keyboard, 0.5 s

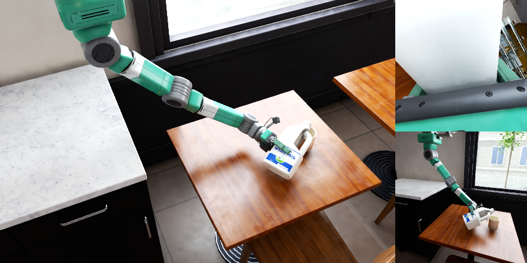R 326 1115 930, 65 6 -76, -27 -91 -31, 91. Base. Camera 1969, -2 72 69, 100 3 0

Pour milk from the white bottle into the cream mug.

> x10
